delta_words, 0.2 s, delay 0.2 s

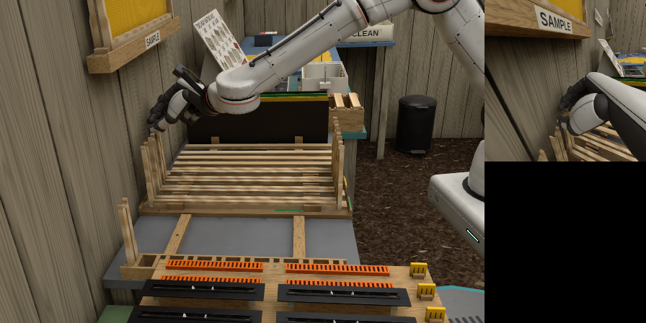R -234 367 1036, -75 65 13, -5 -25 97, 15, tips 22 48 176, 33 78 175, 9 90 179, -14 61 79, -31 60 73. Base. Camera 537, -2 42 91, 100 5 0

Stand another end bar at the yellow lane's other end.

R right 1 down 5 tipright 1 close 14t498512496m499488495r500500500l501500500 B500500500
